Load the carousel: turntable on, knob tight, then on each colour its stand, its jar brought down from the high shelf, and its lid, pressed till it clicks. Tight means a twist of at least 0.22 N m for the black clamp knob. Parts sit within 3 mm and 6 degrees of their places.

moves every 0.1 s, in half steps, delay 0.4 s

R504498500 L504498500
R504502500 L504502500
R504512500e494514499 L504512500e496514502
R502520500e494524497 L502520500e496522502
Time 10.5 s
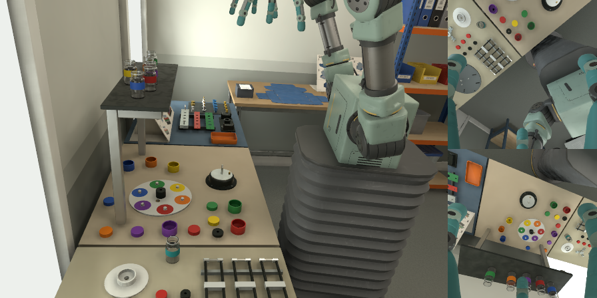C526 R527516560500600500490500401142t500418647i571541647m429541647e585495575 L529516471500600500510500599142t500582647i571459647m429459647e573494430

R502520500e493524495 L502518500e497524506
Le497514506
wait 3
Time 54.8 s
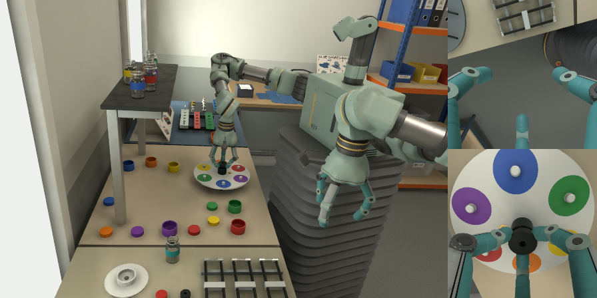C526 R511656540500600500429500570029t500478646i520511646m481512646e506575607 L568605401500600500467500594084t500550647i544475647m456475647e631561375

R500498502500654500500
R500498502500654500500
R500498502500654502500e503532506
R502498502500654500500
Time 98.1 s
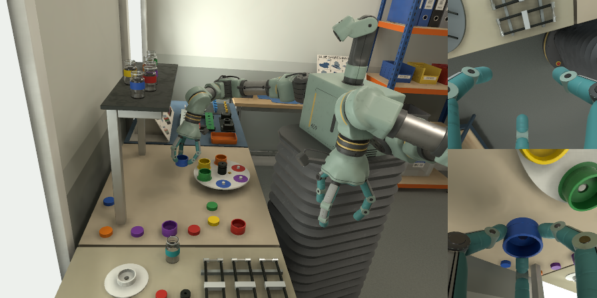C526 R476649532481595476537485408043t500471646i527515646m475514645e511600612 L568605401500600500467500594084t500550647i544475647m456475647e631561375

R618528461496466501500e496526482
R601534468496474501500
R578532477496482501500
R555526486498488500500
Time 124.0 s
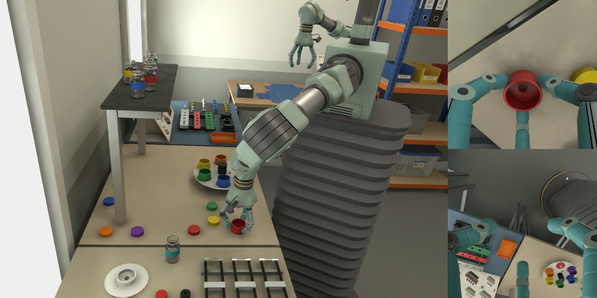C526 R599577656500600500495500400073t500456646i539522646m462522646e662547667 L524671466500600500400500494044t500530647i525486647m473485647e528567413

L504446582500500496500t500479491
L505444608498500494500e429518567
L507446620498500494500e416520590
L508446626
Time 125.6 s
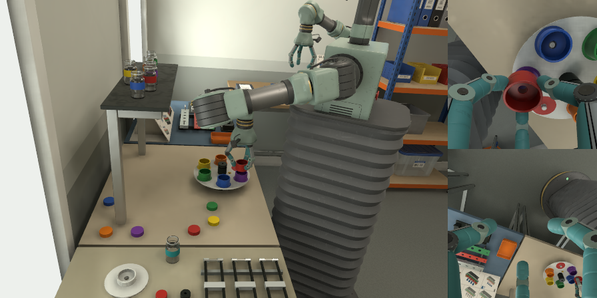C526 R599577656500600500495500400073t500456646i539522646m462522646e662547667 L528647531503600499400503494042t500529646i524486646m474485646e497574469

L498528546
L499516524502500502500
hold
hold
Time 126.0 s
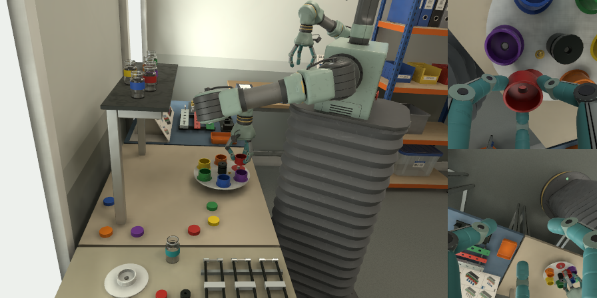C526 R599577657500600500495500400073t500456646i539522646m462522646e662547667 L528652548501600499400501494042t500529646i524486646m474485646e497580487

hold
hold
hold
Li476516486
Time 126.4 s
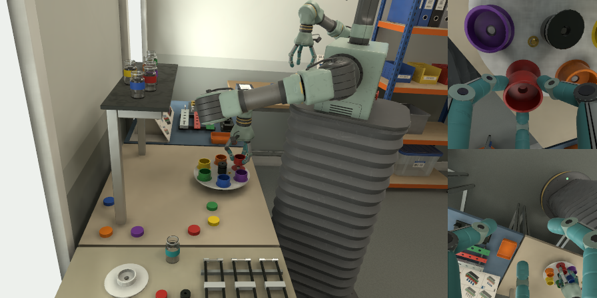C526 R599577656500600500495500400073t500456646i539522646m462522646e662547667 L528655552500600500400500494042t500529646i524486646m474485646e498581490

L500498496
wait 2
L500508496
L500518494500500502500
L500524494
L500522494
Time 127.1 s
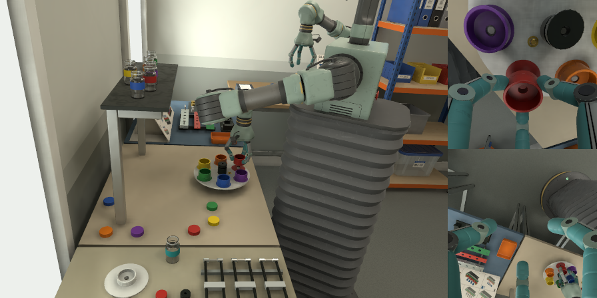C526 R599577656500600500495500400073t500456646i539522646m462522646e662547667 L528655552500600500400500494042t500529646i524486646m474485646e498581490

L502518496
L500514498
L500512498
L500508498
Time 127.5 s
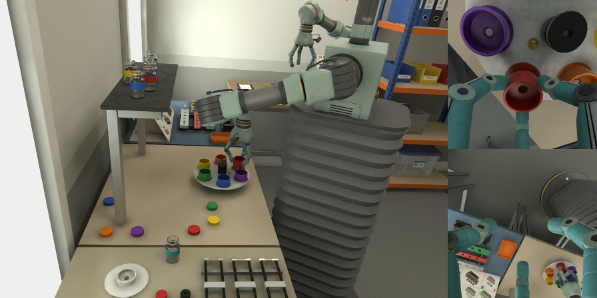C526 R599577656500600500495500400073t500456646i539522646m462522646e662547667 L527658551499600500400499494042t500529646i524486646m474485646e498583489

hold
L502502498
hold
hold
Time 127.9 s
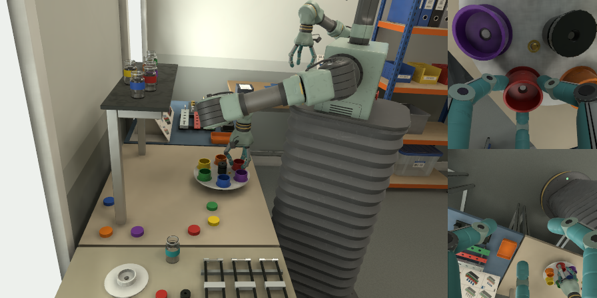C526 R599577656500600500495500400073t500456646i539522646m462522646e662547667 L527660551499600500400499494042t500529646i524486646m474485646e499585489

L502498498t500484494i481512491m519513491
L500496498t500494498i493504498m507505498
Lt500501500i501500500m499500500
L500492496t500502500i502499500m498499500
L500478496t500503500i502499500m497498500
L500456496t500504500i503498500m497498500
L494424492t500509500i509495500m492496500
L483396487502502500500m494497500
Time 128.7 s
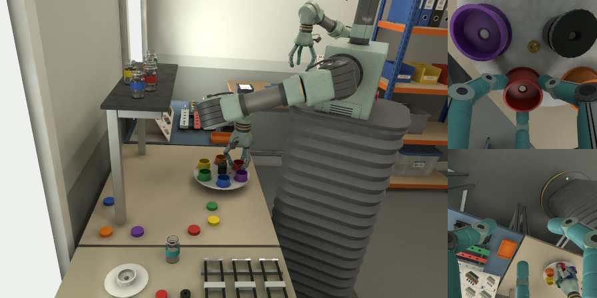C526 R599577656500600500495500400073t500456646i539522646m462522646e662547667 L527661551499600500400499494046t500531646i526485647m472484646e499585489

L467380475i506496500
L454376466502504500500i503498500e478404453
L442378457502504500500
L436382451502506500500
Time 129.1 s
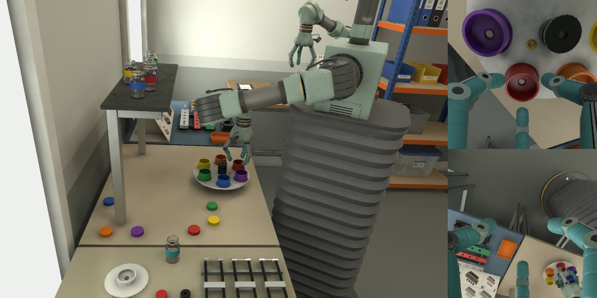C526 R599577656500600500495500400073t500456646i539522646m462522646e662547667 L526651550499600500400499494061t500539646i533482647m466481646e497579488

L430384449502506500500
L430386447502506500500
L432386449502506500500
L434384449502506498500
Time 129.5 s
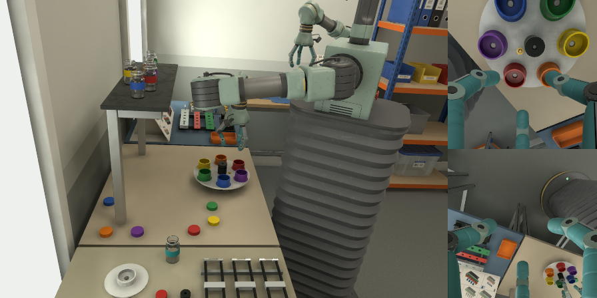C526 R599577656500600500495500400073t500456646i539522646m462522646e662547667 L517631545499600502400499496065t500541646i535480647m465480646e494563478

L436382451502504498500
L438380451504504498500
L440378451504504500500
L442378453504506500500
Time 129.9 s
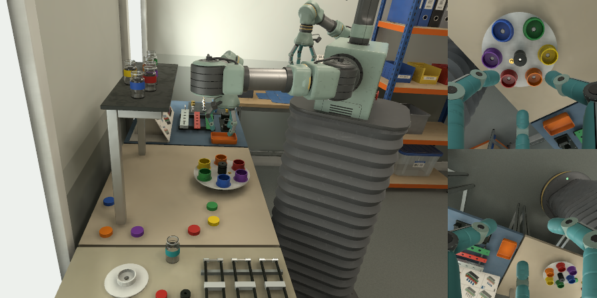C526 R599577656500600500495500400073t500456646i539522646m462522646e662547667 L506613537499600503400499500065t500541646i535480647m465480646e495550466

L444378452502506500500
L442378453502506498500
L438380453502504498500
L434382451504504498500
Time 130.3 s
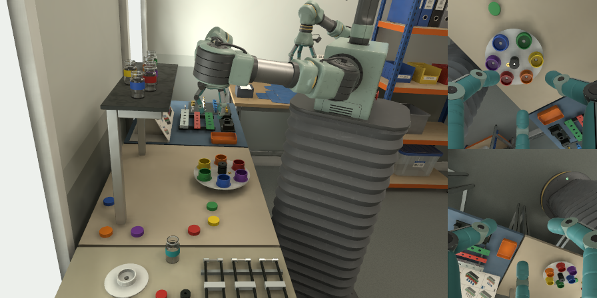C526 R599577656500600500495500400073t500456646i539522646m462522646e662547667 L496593529500600505400500502065t500541646i535480647m465480646e498539456

L430388449504506498500
L424392447
L415402446502506498500
L407410444502506498500
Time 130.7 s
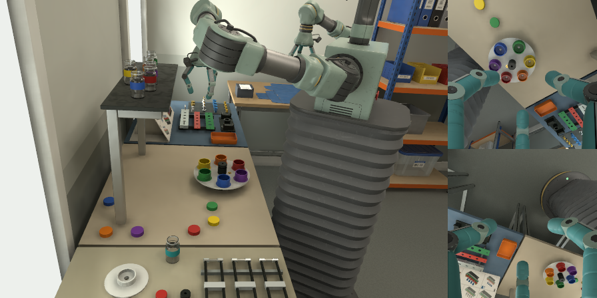C526 R599577656500600500495500400073t500456646i539522646m462522646e662547667 L486574522502600507400501505065t500541646i535480647m465480646e502528451

L397424443504506498500
L391438441
L393460443504504500500
L404476448
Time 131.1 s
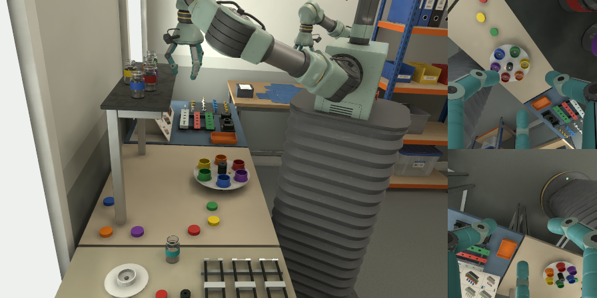C526 R599577656500600500495500400073t500456646i539522646m462522646e662547667 L472558514504600509400503508065t500541646i535480647m465480646e506519451

L424492459502504500500
L447498470
L471502483
hold
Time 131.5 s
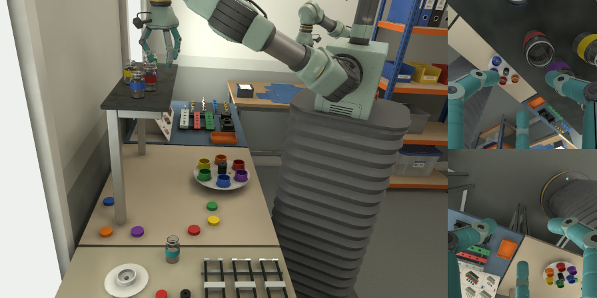C526 R599577656500600500495500400073t500456646i539522646m462522646e662547667 L455550505506599511401504511065t500541646i535480647m465480646e506513458

hold
L502498496
hold
hold
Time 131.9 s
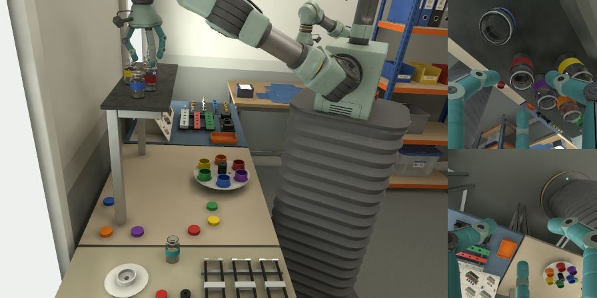C526 R599577656500600500495500400073t500456646i539522646m462522646e662547667 L447550501506599511401504512065t500541646i535480647m465480646e504513463

L504510500t500496500i496502500m504502500
L506524502
L506538500t500496500i496502500m504502500
L506544498t500496500i496502500m504502500
L504544498t500496500i496502500m504502500
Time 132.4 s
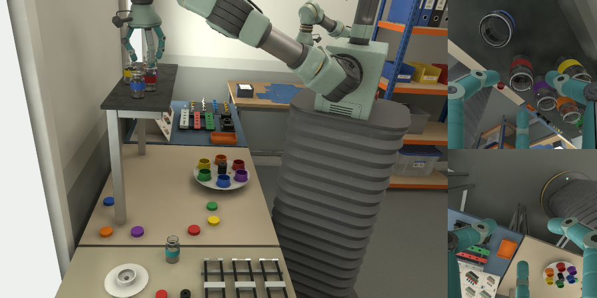C526 R599577656500600500495500400073t500456646i539522646m462522646e662547667 L447550501505599511401504512065t500541646i535480647m465480646e504513463

L504542498t500496500i496502500m504502500
L502534498t500496500i496503500m504502500
L502528498t500496500i496503500m504502500
L502518498t500496500i496503500m504502500
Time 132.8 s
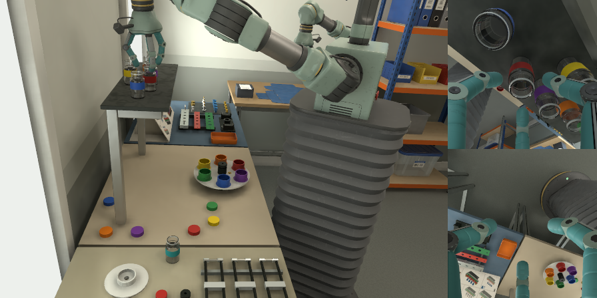C526 R599577656500600500495500400073t500456646i539522646m462522646e662547667 L448556501505599511401504512055t500535646i531482647m469482646e503517460

L504510500t500496500i496502500m504502500
L504504498t500496500i496502500m504502500
Lt500496500i495502500m504502500
Lt500496500i499500500m504502500
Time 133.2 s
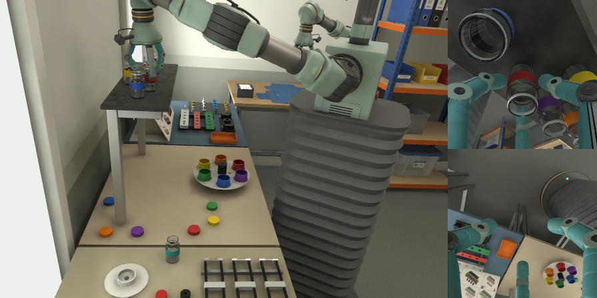C526 R599577656500600500495500400073t500456646i539522646m462522646e662547667 L448562501505599511401504512044t500531646i526485647m474485646e502520458

Lt500498500i496502499m503502499
L502498498t500493497i489507495m511506495
L504496500t500487494i481511490m518511491
L514484501t500485493i479512489m520512490
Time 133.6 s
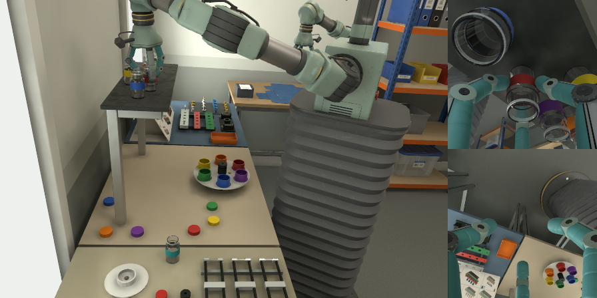C526 R599577656500600500495500400073t500456646i539522646m462522646e662547667 L448563501505599511401504512037t500526647i523487647m477487647e502521457

L530474507
L563470515
L597478526
L624494537i480510490
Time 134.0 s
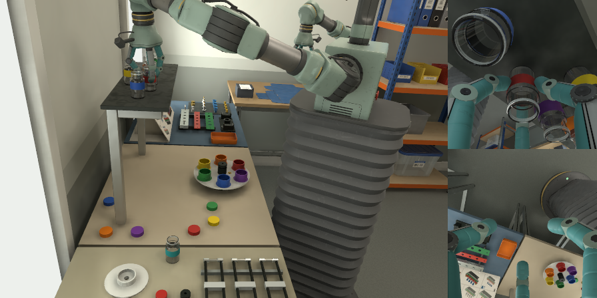C526 R599577656500600500495500400073t500456646i539522646m462522646e662547667 L448563502506599511401504512033t500525646i522488646m479488646e503520457

L636512542
L636530548
L630548550500498498500
L618568553
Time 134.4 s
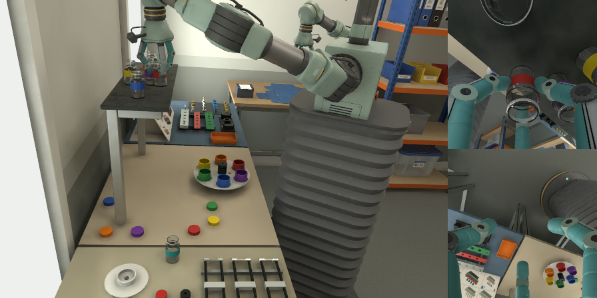C526 R599577656500600500495500400073t500456646i539522646m462522646e662547667 L460559506505599511401504512033t500525646i522488646m479488646e505520450

L607584555
L593600556
L579612557
L566620553
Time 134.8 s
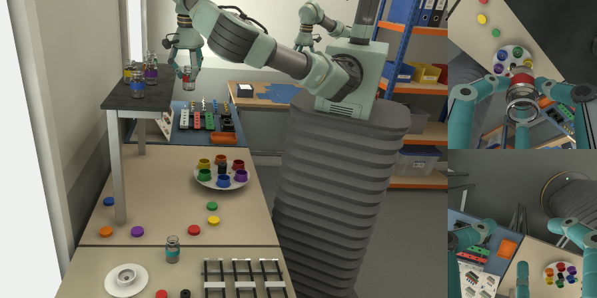C526 R599577656500600500495500400073t500456646i539522646m462522646e662547667 L482566514505599511401504511033t500525646i522488646m479488646e506525445

L558624553
L554626552
L552628554
L556626554
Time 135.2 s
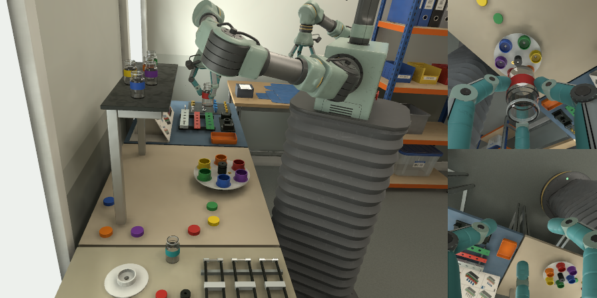C526 R599577656500600500495500400073t500456646i539522646m462522646e662547667 L495584523505599510401504511033t500525646i522488646m479488646e502535448

L560622553e477572563
L568618553e481570567
L574616553
L577614555
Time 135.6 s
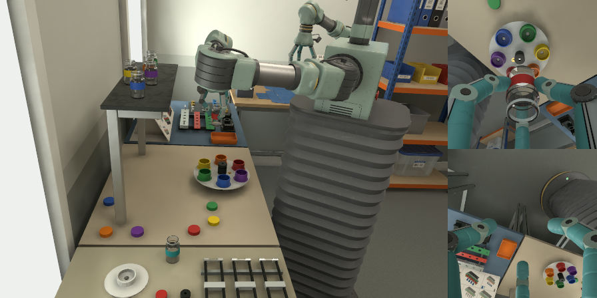C526 R599577656500600500495500400073t500456646i539522646m462522646e662547667 L503605532506599510401504511033t500525646i522488646m479488646e497547456

L579612555
L572604551
L564594543
L547574532502500502500
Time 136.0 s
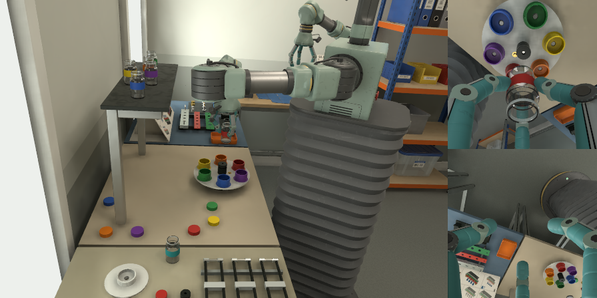C526 R599577656500600500495500400073t500456646i539522646m462522646e662547667 L514625542506599510401504511033t500525646i522488646m479488646e494559468

L533552521
L519528511
hold
hold
